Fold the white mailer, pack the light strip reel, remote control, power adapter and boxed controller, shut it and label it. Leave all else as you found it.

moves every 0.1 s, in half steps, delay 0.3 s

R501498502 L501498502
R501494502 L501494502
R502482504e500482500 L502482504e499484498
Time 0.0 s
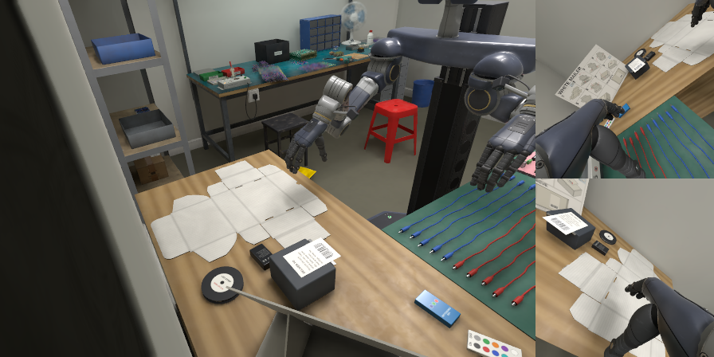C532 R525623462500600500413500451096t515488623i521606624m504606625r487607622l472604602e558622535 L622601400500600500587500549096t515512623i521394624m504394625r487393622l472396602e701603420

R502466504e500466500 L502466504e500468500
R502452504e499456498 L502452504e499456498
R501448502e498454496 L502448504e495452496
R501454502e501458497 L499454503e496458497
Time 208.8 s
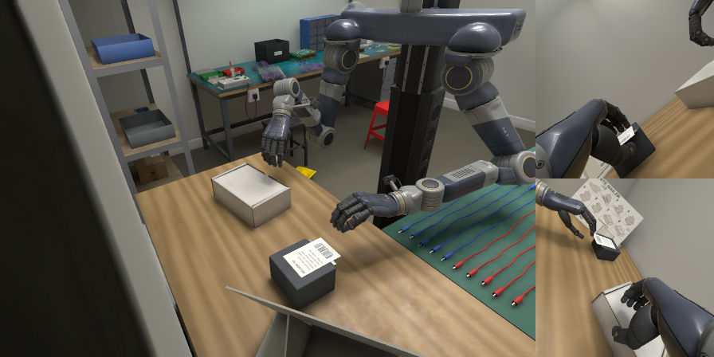C532 R502622469493599485472483406044t515518624i521576625m504576625r487576622l473579609e544635538 L537633399425562477560578516026t515474624i521433625m504433626r487432622l472430609e665623438

hold
L501500502
hold
L500500500t500499500m500501500r500502500l501503500
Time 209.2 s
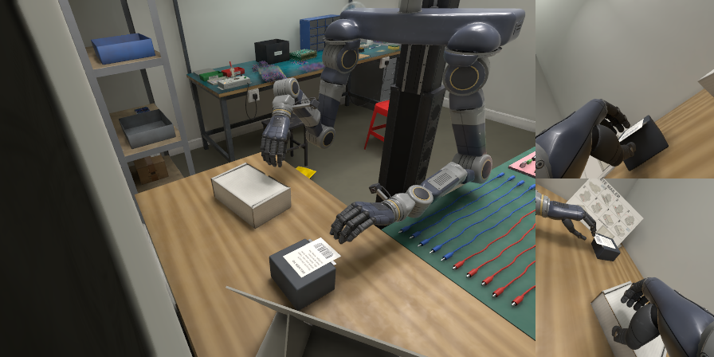C532 R502622470493599485472483406044t515518624i521576625m504576625r487576622l473579609e544635538 L536636393426556463550583525026t515474624i521433625m504433626r487432622l472430609e651634461

L488502490498500501500t500493498i500503499m500502499
L477506478498498501500t500497500i500502500m500503500l500502500
L473508478t501492498i500504499m500502499
L472506481t501486496i500507498m500504499
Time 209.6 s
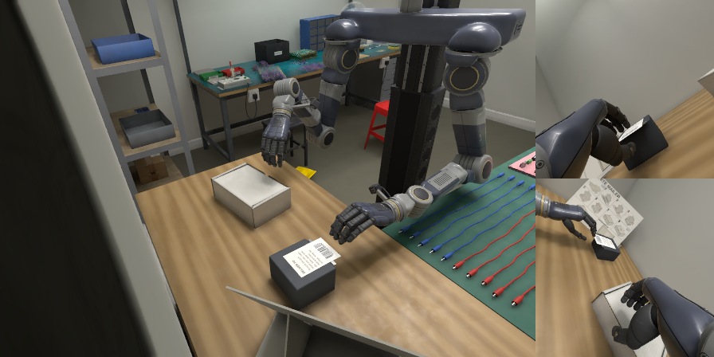C532 R502622469493599485472483406044t515518624i521576625m504576625r487576622l473579609e544635538 L535636393426556463550583525025t515473624i521433625m504433626r487433622l472432609e651634460

L473502482t500502500i500500501m499500500
L475500486t499507502i500497501m500499501
L485498492
hold
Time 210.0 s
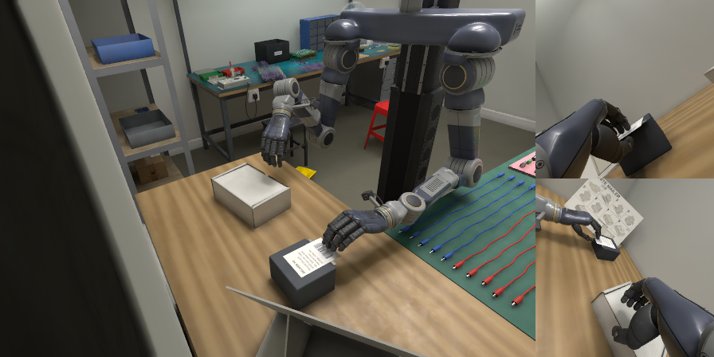C532 R502622469493599485472483406044t515518624i521576625m504576625r487576622l473579609e544635538 L529638388426556463550583525008t516461621i521439624m504437624r487434622l472433609e643636458

hold
hold
hold
hold
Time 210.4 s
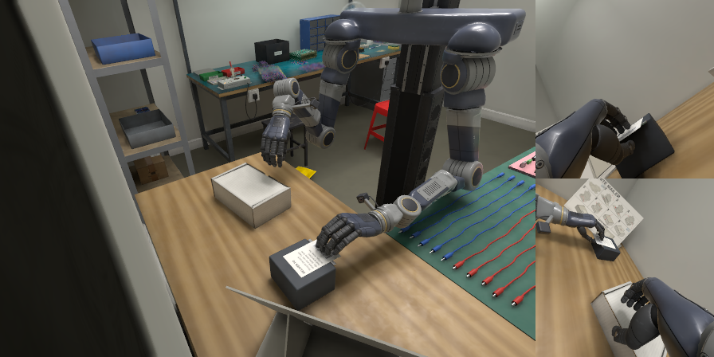C532 R502622469493599485472483406044t515518624i521576625m504576625r487576622l473579609e544635538 L526638386426556462550583525020t515470624i521435625m504435625r487434622l472433609e641636454

R474500506504486500500t500504500i500496500m500495500r500495500l500494500 Lt500495500i500504500m500505500r500505500l500505500
R446500514511472499500
R435500518513468498500t500504500m500495500r500495500l500494500 Li500504500m500506500r500505500l500505500
R437498517511468499500t500503500i500497500m500495500r500495500l500496500 L500496500t500496500i500504500m500505500r500505500l500505500
R438498516512468501500t500503500i500497500 L497480499t500496500i500504500m500505500r500505500l500505500
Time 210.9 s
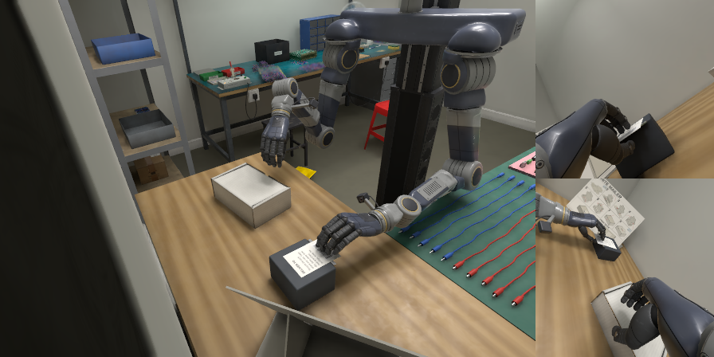C532 R500623470493599486476485404042t515518624i521575625m504575625r487575622l473577609e542634538 L526638386426556462550583525018t515470624i521436625m504436626r487435622l472434609e641636454

R438498516512468501500t500503500i500497500 L495464498t500496500i500504500m500506499r500506500l500505500
R438498516511468499500t500501500i500500501 L493458495t500496500i500505500m500506500r500506500l501505500
R439500518511470499500t500503499i500499500m500498499 L489458492t500496500i500505500r500505500l501505500
R438500516512470501500t500502500i500498500m500499500 L487458493t500495500i500505500
